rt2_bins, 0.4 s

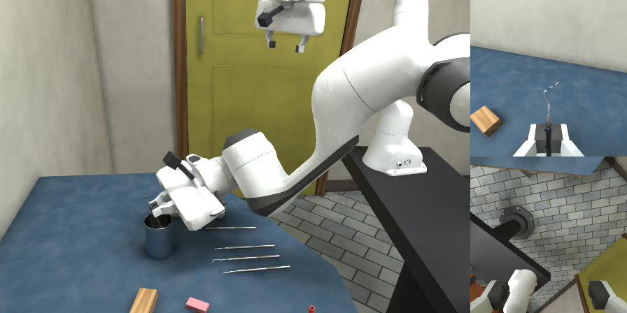R 502 -203 391, 0 8 -100, 67 -74 -6, 80. L 812 158 123, 87 41 -26, 42 -91 0, 4. Camera 702 790 600, -7 -87 -48, -100 6 4

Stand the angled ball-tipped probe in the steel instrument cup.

0 128 128 128 128 128 128 0 128 129 115 128 128 128 254
